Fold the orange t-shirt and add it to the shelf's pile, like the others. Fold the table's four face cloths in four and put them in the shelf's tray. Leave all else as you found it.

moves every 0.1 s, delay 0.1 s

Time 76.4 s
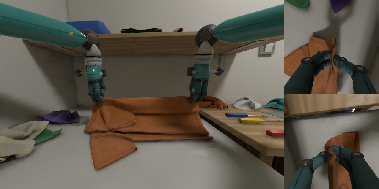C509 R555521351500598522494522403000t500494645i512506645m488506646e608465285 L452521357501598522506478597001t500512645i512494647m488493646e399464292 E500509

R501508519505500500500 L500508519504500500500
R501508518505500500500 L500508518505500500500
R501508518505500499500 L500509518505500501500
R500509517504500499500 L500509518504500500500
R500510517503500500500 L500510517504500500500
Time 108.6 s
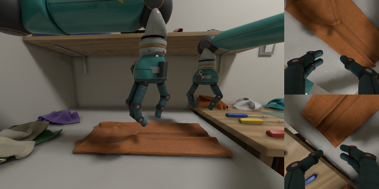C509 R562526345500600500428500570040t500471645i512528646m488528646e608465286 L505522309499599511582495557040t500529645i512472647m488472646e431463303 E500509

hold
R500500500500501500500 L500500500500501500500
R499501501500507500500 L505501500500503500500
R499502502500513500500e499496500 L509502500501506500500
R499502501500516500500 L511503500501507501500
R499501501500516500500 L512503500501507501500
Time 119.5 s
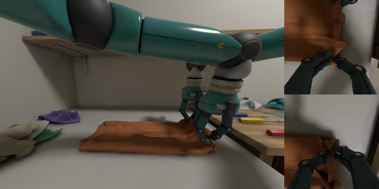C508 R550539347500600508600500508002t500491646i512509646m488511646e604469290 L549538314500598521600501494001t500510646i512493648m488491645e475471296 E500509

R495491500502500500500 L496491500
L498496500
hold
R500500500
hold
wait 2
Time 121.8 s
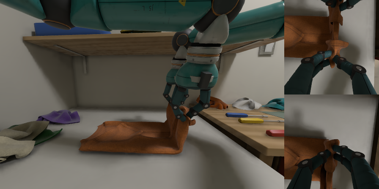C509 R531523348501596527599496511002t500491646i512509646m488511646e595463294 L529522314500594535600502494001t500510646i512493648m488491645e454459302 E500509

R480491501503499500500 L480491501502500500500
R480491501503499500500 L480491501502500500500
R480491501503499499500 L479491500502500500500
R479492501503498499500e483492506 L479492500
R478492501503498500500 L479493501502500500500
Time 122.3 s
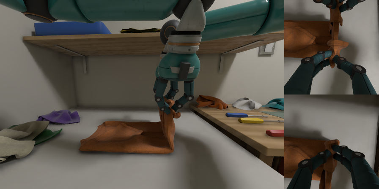C509 R520518348501595532599495513002t500491646i512509647m488511646e587460297 L518517315501592539600502494001t500510646i512493648m488491645e443456303 E500509

R479494501503499500500 L479494501
R479495501503499500500 L479495500502500501500
R479497501503499500500 L479497500502500500500
R479499501503499499500 L479499501
R479502501503499499500 L479501501501501498500
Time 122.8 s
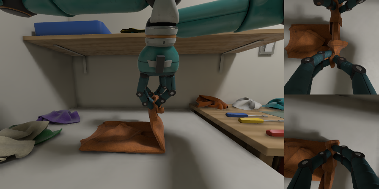C509 R508515349501593537599493515002t500491646i512509647m488511646e577460300 L506514315501590543600502494001t500510646i512493648m488491645e431454302 E500509

R479503502502499499500 L479503500501501497500
R479505501501499499500 L478505500501501496500
R479507501501499498500 L478507500501501496500
R479509502502499498500e477502503 L479509500500501496500
R480510502e479502502 L479510501500501497500m500523488
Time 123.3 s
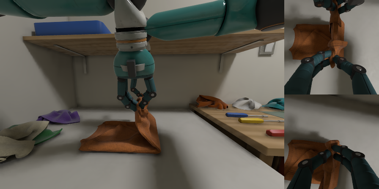C509 R497517350503592540598490516002t500491646i512509647m488511646e565461302 L495517316507589544600495493001t500510646i512493648m488491645e415457299 E500509

R480510501502500499500 L479510500501501497500
R480511501502499499500 L480511500501501496500
R481511501502499499500 L481511500500501496500
R482511502501499498500 L482511500500501496500
R483512502501500498500 L482511500500501496500e476506486
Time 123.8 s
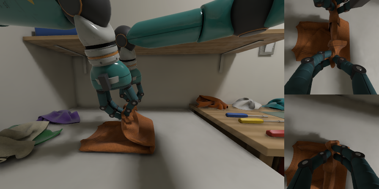C509 R486524350504590542598488517002t500491646i512509647m488511646e554465303 L484523316514588545599488491001t500510646i512493648m488492645e400462293 E500509

R484512501502500498500 L483512501500501496500e475504485
R484513501 L484514500500501496500e477506485
R484514501502500498500 L484515500500501496500e480507485
R485518501 L484517500499501496500
R485516502501500498500 L485516501500501496500
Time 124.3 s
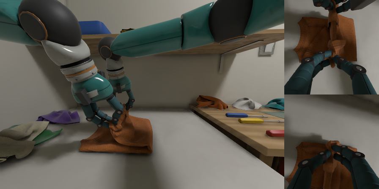C509 R477531350508589544597483517002t500491646i512509647m488511646e543469302 L475531317522587544598481489001t500510646i512493648m488492645e388465285 E500509

R487516501502499498500 L486517500500501496500
R489516501502499498500 L488516500500501497500
R491513501 L491513500500500498500
R493509501i500473485 L493510500500500498500
R497505501e493499499
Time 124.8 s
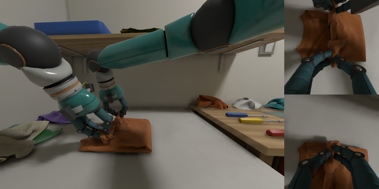C509 R470539351510588546597480517002t500491646i512509647m488511646e534474300 L469538317527586544596475488001t500510646i512493648m488492645e381469279 E500509

Re497497500
R500499500501500500500
hold
R500500501 L500500500
hold
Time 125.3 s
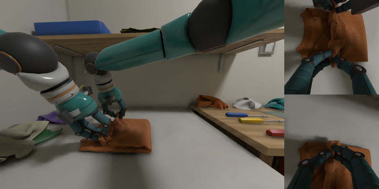C509 R470539351510588547597480516002t500491646i512509647m488511646e534473300 L468539317528585544596475488001t500510646i512493648m488492645e381469278 E500509

hold
hold
hold
hold
hold
hold
hold
hold
hold
hold
hold
L500500499
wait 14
R502502499 L501502500
R503504498 L503503499
R504505498 L504504499
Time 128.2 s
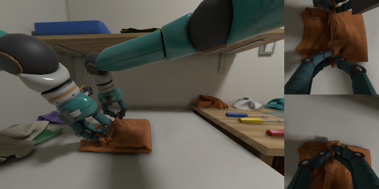C509 R471540350510588547597480517002t500491646i512509647m488511646e535473300 L469540317528585544596475488001t500510646i512493648m488492645e382470279 E500509

R503504497 L503504499
hold
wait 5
Rt500534478 Lt500467478i500529483m500522488
Rt500523486i500483491m500484492 Lt500477486i500518489m500513493
Rt500499496i500503498m500503498 Lt500500496i500496497m500495499
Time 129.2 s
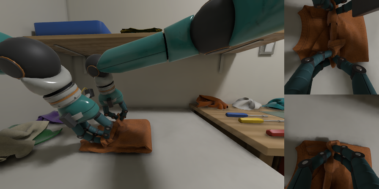C509 R471541350510588547597480517002t500491646i512509647m488511646e536474300 L470541317528585544596475488001t500510646i512493648m488492645e382471279 E500509

Rt500482499i500517500m500516500 Lt500517499i500481499m500482501
Rt500479500i500519500m500518501 Lt500520501i500478500m500480502
Rt500479501i500519500m500517501 Lt500520502i500480501m500482502
Rt500491501i500508501m500508501 Lt500508501i500491500m500492501
Rt500498500i500502500m500502500 Lm500498500
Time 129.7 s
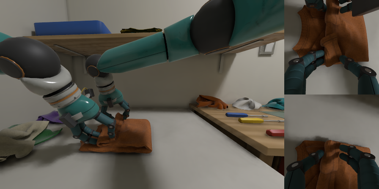C509 R471541350510588547597480517043t500469645i512529646m488529646e536474300 L470541317528585544596475488042t500530646i512471647m488471647e382471279 E500509

Lt500499500i500501500
hold
Rt500501500i500499500
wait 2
R498496499 L497496500499500501500
R495491498499499501500 L493492499
R492487497499498501500 L490487498499499503500
R492484497500498502500 L489484497498499504500
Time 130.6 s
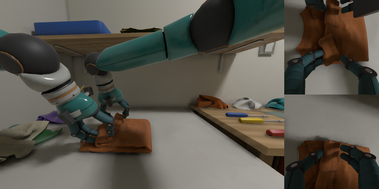C509 R470539349509588546597481518040t500471645i512528646m488529647e535472300 L467539317527586543596476488041t500530646i512472647m488472647e381468278 E500509

R494482497500497502500 L490483497498499505500
R497483497499496502500 L493483497497498505500e502483500
R500484496498493500500 L497484497496495503500
R503484496497490498500 L500485496496491500500
R507487497496488497500 L501487495496488499500
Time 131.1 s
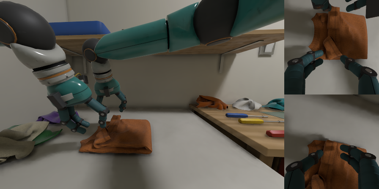C509 R468530347503589545595483527040t500471645i512528646m488529647e539468301 L463530315518590540598482496041t500530646i512472647m488472647e381461277 E500509

R510486497495488497500 L502486496496488499500
R514487497495488497500 L504487496496489500500
R516487497496488498500 L505487496496489500500
R520488497496488498500 L507488495495488499500
R523490497495488497500e526490502 L508489495495488499500
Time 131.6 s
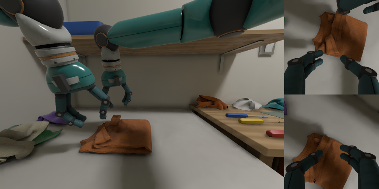C509 R475522345498592538585482550040t500471645i512528646m488529647e550463302 L465523312511593536596481519041t500530646i512472647m488472647e386458281 E500509

R525492497496489497500 L510491495496489499500e515493511
R525493498496490497500 L511492495497490500500
R521494499497491498500 L510494496497493500500
R516497499497494499500 L508497497497495500500
R509498499498497499500 L504498499499497499500
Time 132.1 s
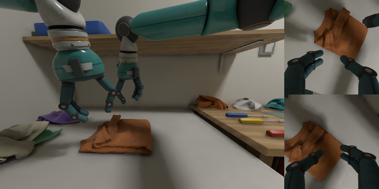C509 R487518344495595531573482566040t500471645i512528646m488529647e562460302 L470518309506595531591482537041t500530646i512472647m488472647e393455287 E500509

hold
L500500500500500500500
hold
R501500501 Lt500504500i500496500m500496500
R505500501500499500500 L501500500499498500500t500512500i500487500m500488500
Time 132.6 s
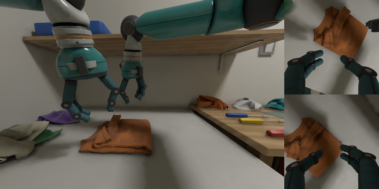C509 R489518344496595530571482568040t500471645i512528646m488529647e563460302 L471518309506595530590482539041t500530646i512472647m488472647e393455287 E500509

R512500501499497499500 L503500501498495499500t500520500i500479500m500480500
R519500501499494498500 L506501501498492499500t500525500i500474500m500475500
R523501501498493497500 L507501502497490499500
R526501501497492497500 L508502503497489499500
R527501502497492497500 L508502504497488499500
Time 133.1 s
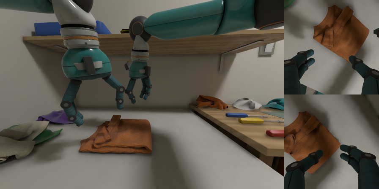C509 R498518344496596527564482574040t500471645i512528646m488529647e572460301 L474518310504596527584482551093t500556646i512445647m488446647e398456290 E500509

R527502502498492497500 L508503505496487499500
R526502502498491497500 L508503506496487498500
R525502502497491497500e518498495 L507504506496488498500
R524502502497492497500e516497495 L507505507496488498500
R523502502497492496500e514497495 L507505508496488499500
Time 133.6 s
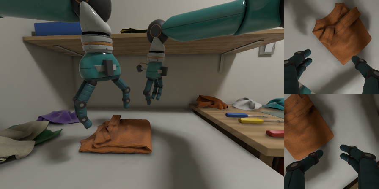C509 R512519345497597522550482585040t500471645i512528646m488529647e582460299 L478520312501598520569485571097t500558646i512443647m488444647e403458294 E500509

R523503502497492496500 L506505508497488499500
R522502502498492497500 L506505508497487499500
R521502502497491497500 L506506509496487498500
R520503503496491498500 L506506511496488498500e508502504
R520504503496492499500 L505506513497488499500
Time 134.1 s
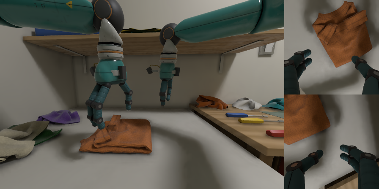C509 R524520346500599517535484593040t500471645i512528646m488529647e589460296 L481523317500599513550489586097t500558646i512443647m488444647e408460297 E500509

R521504503496492499500 L506507516497487499500
R522504503496492499500 L506510519497487499500
R520504503495492499500 L506511521497487499500
R519505503495492499500 L506511521496487499500
R516506503496492499500 L505512519496488499500
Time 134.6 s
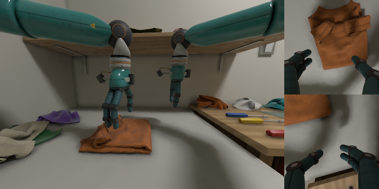C509 R535523348499600508519492598040t500471645i512528646m488529647e594462294 L485528327499600506527494596097t500558646i512443647m488444647e415464300 E500509

R514505503496492499500 L503514517497488500500
R510504502495492499500 L502515514497487500500
R506504501496493500500 L501515510498489499500
R502505501498496500500 L498517505499493499500
R500504500 L495518502
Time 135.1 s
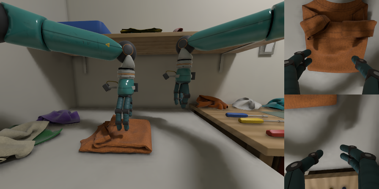C509 R541525349499600501505499600040t500471645i512528646m488529647e594464294 L486536334500600500505500600097t500558646i512443647m488444647e419470301 E500509

R500503500 L494516501
R500502500 L495512501
L497507500
L499502500
hold
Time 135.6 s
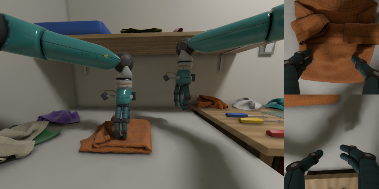C509 R541527349499600500505500600040t500471645i512528646m488529647e594465294 L484542335500600500504500600097t500558646i512443647m488444647e418473301 E500509

hold
L497500500
L494500500
L490500501
L487500501
L485501500
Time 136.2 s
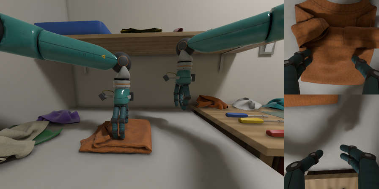C509 R541527349499600500505500600040t500471645i512528646m488529647e594465294 L480542335500600500504500600097t500558646i512443647m488444647e415472300 E500509

L485501500
L484500501
L485500501
L485500500
L484500500
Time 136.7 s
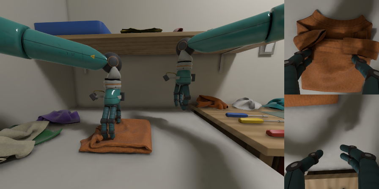C509 R541527349499600500505500600040t500471645i512528646m488529647e594465294 L472543335500600500504500600097t500558646i512443647m488444647e408472297 E500509

L484500501
L484501501
L485501500
L485500500
L484500501
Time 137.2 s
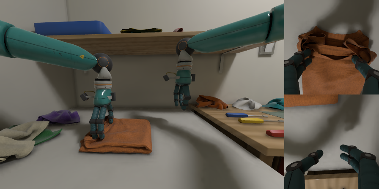C509 R541527349499600500505500600040t500471645i512528646m488529647e594465294 L463543335500600500504500600097t500558646i512443647m488444647e402471294 E500509

L483500501e488495493
L483501501
L483501501
L483501501
L483500501
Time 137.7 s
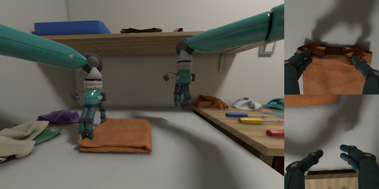C509 R541526349499600500505500600040t500471645i512528646m488529647e594464294 L454543336500600500504500600097t500558646i512443647m488444647e396470291 E500509

L483500500
L484501500
L486501501
L487500501
L489498500
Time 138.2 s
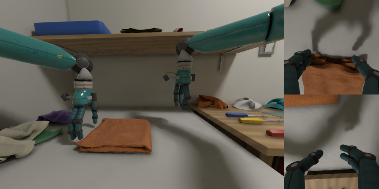C509 R541526349499600500505500600040t500471645i512528646m488529647e594464294 L445543337500600500504500600097t500558646i512443647m488444647e391469287 E500509

L490496500
L491492500
L492488500
L494485500
L495484500
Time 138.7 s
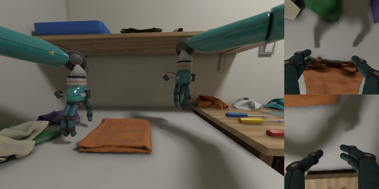C509 R541526349499600500505500600040t500471645i512528646m488529647e594464294 L440539337500600500504500600097t500558646i512443647m488444647e388467285 E500509

L496487501
L497491500
L498495500
L500498500
hold
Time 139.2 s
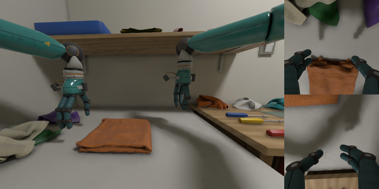C509 R541526349499600500505500600040t500471645i512528646m488529647e594464294 L438534337500600500504500600097t500558646i512443647m488444647e387465284 E500509

hold
R495500499500497500500t500497500i500503500m500502500 L500499498501498500500t500495500i500504500m500504500
R490500499501494499500 L501498495501496500500t500487500i500512500m500512500
R485500499501492499500 L502497492501494499500
R482500498501490499500e490496504 L502496490501492499500i500512500m500512500
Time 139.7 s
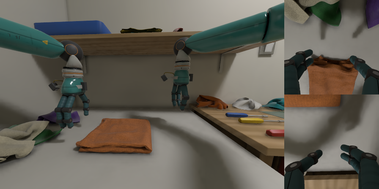C509 R537526349500600501497499600045t500468645i512530646m488530647e592465296 L439533335500600501499499600079t500548646i512452647m488452647e386464282 E500509

R479500497502489499500m500501500 L502496489501490500500t500496500i500512500m500512500
R477500497502488499500 L503496488502489500500t500497500i500512500m500512500e496493495
R477501497502487499500 L504496488502489499500t500495500i500512500m500511500
R478501497502487499500 L504496488501490499500t500493500i500505500m500505500
R477501497502487499500 L503497488501490499500t500489500i500504500m500504500
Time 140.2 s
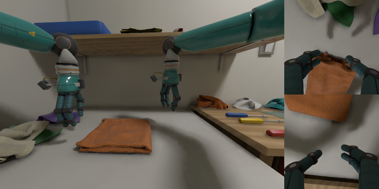C509 R525527347501600505474495597046t500468645i512531646m488531647e585464298 L441531328501600504479496598057t500541646i512467647m488467647e383462279 E500509

R477500498502487499500 L504497489502489499500t500496499i500504499m500504499
R477501497503487499500 L505497489502489500500t500486497i500514497m500513497
R477501497503487499500 L505497489501490500500t500498500i500501500m500501500
R477501497502488499500 L505498489501490499500t500488498i500507499m500507499
R476501497502488499500 L505499489501489499500t500502501i500494501m500494501
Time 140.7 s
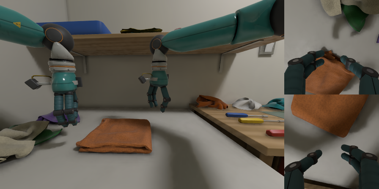C509 R513527345501599510451492587046t500468645i512531646m488531647e576465301 L443529322501600508460493591039t500530645i512473646m488473646e381460277 E500509

R477501497502487499500 L505499490502489500500
R478501497502487499500 L505499490502490500500
R477501497502487499500e484496502 L505499490501490499500m500497501
R476501497502487499500e483498502 L506500490501489499500
R477501497501488498500e481500502 L506500490502489498500
